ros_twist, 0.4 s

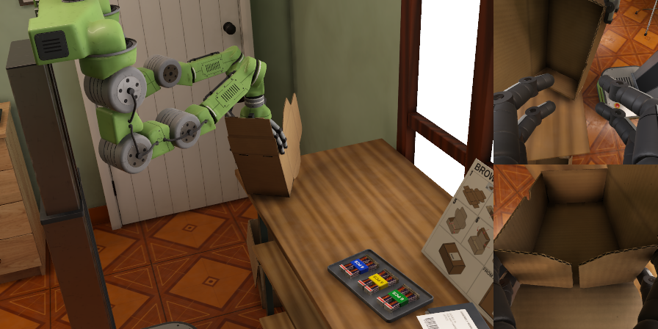R 488 48 994, 1 3 -100, 84 -55 -1, 126, tips 18 -81 142, 18 80 141, -18 80 142, -18 -80 142. L 500 242 999, -9 -74 -67, -99 12 0, 49, tips 19 33 146, 18 -32 146, -18 -33 147, -18 33 146. Base. Camera 39 -1624 1842, 21 86 -46, 96 -28 -8

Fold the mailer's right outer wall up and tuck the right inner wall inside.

right_twist: {linear: {x: 0.016, y: -0.070, z: -0.028}, angular: {x: 0.33, y: -0.17, z: 0.56}}
right_gripper: {position: 0.126}
right_thumb: {thumb_x: 0.000, thumb_y: 0.000, thumb_z: 0.000}
right_index: {index_x: 0.000, index_y: 0.000, index_z: 0.000}
right_middle: {middle_x: 0.000, middle_y: 0.000, middle_z: 0.000}
right_ring: {ring_x: 0.000, ring_y: 0.000, ring_z: 0.000}
left_twist: {linear: {x: 0.000, y: 0.000, z: 0.000}, angular: {x: 0.00, y: 0.00, z: 0.00}}
left_gripper: {position: 0.050}
left_thumb: {thumb_x: 0.000, thumb_y: 0.000, thumb_z: 0.000}
left_index: {index_x: 0.000, index_y: 0.000, index_z: 0.000}
left_middle: {middle_x: 0.000, middle_y: 0.000, middle_z: 0.000}
left_ring: {ring_x: 0.000, ring_y: 0.000, ring_z: 0.000}
cmd_vel: {linear: {x: 0.000, y: 0.000}, angular: {z: 0.000}}
